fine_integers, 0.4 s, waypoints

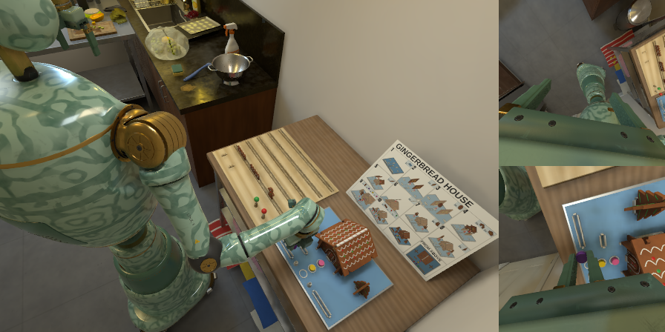R 99 -600 106, -1 0 -100, 71 -71 -1, 19. L 346 223 520, 0 0 -100, 0 -100 0, 110. Base. Camera -287 -529 942, 62 16 -77, 29 -96 3
9855,-60005,10649,-28996,-11978,66,1940,34648,22316,51989,31398,21,3,11000,0,0,0

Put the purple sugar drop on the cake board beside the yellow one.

4956,-65318,7167,-29056,-11985,120,1738,34674,22332,51980,31406,21,6,11000,-1,3,-1
